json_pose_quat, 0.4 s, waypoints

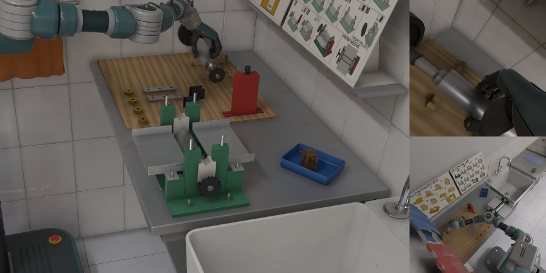R 705 137 934, 0 7 -100, 100 2 1, 41, tips 17 18 124, 22 75 125, 4 74 125, -12 74 122, -27 71 109. Base. Camera -32 -1655 1739, 34 79 -51, 93 -36 6
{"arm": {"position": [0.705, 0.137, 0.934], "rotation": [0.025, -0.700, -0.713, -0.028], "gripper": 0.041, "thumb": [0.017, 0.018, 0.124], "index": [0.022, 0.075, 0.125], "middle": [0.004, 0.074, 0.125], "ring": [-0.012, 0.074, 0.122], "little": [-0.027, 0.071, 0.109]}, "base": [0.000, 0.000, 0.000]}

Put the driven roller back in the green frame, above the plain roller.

{"arm": {"position": [0.667, 0.066, 0.974], "rotation": [0.025, -0.696, -0.717, -0.028], "gripper": 0.027, "thumb": [0.018, 0.065, 0.104], "index": [0.021, 0.047, 0.117], "middle": [0.005, 0.060, 0.121], "ring": [-0.012, 0.067, 0.120], "little": [-0.028, 0.070, 0.109]}, "base": [0.000, -0.001, -0.001]}
